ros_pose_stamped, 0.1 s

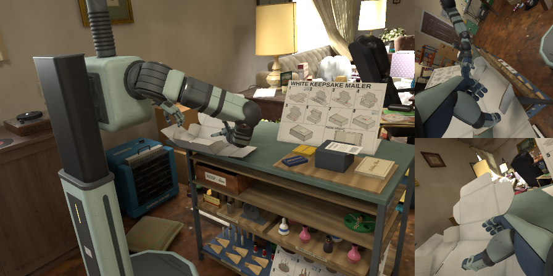R 520 -50 799, -8 97 -24, 100 7 -4, 72, tips 13 -3 104, 18 82 105, 4 81 105, -11 82 102. L 440 161 835, 22 3 -97, -11 99 1, 47, tips 13 -10 104, 18 -69 105, 3 -69 105, -11 -70 102. Base. Camera -503 -949 1283, 68 65 -35, 66 -74 -9
right_pose: {position: {x: 0.5199, y: -0.0499, z: 0.7993}, orientation: {x: -0.546, y: -0.569, z: -0.408, w: 0.460}}
right_gripper: {position: 0.0722}
right_thumb: {thumb_x: 0.0128, thumb_y: -0.0033, thumb_z: 0.1044}
right_index: {index_x: 0.0180, index_y: 0.0816, index_z: 0.1053}
right_middle: {middle_x: 0.0036, middle_y: 0.0814, middle_z: 0.1050}
right_ring: {ring_x: -0.0110, ring_y: 0.0821, ring_z: 0.1023}
left_pose: {position: {x: 0.4399, y: 0.1610, z: 0.8347}, orientation: {x: -0.054, y: 0.992, z: 0.011, w: 0.114}}
left_gripper: {position: 0.0467}
left_thumb: {thumb_x: 0.0126, thumb_y: -0.0097, thumb_z: 0.1041}
left_index: {index_x: 0.0180, index_y: -0.0690, index_z: 0.1049}
left_middle: {middle_x: 0.0033, middle_y: -0.0691, middle_z: 0.1051}
left_ring: {ring_x: -0.0107, ring_y: -0.0696, ring_z: 0.1021}
base: {forward: 0.0000, left: 0.0000, turn_left: 0.000}

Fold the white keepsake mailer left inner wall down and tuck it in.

right_pose: {position: {x: 0.5149, y: -0.0418, z: 0.8060}, orientation: {x: -0.573, y: -0.600, z: -0.373, w: 0.416}}
right_gripper: {position: 0.0718}
right_thumb: {thumb_x: 0.0130, thumb_y: -0.0028, thumb_z: 0.1044}
right_index: {index_x: 0.0181, index_y: 0.0812, index_z: 0.1050}
right_middle: {middle_x: 0.0035, middle_y: 0.0809, middle_z: 0.1050}
right_ring: {ring_x: -0.0112, ring_y: 0.0819, ring_z: 0.1023}
left_pose: {position: {x: 0.4565, y: 0.1615, z: 0.8360}, orientation: {x: -0.054, y: 0.995, z: 0.008, w: 0.086}}
left_gripper: {position: 0.0496}
left_thumb: {thumb_x: 0.0126, thumb_y: -0.0080, thumb_z: 0.1040}
left_index: {index_x: 0.0180, index_y: -0.0706, index_z: 0.1049}
left_middle: {middle_x: 0.0033, middle_y: -0.0706, middle_z: 0.1051}
left_ring: {ring_x: -0.0107, ring_y: -0.0711, ring_z: 0.1021}
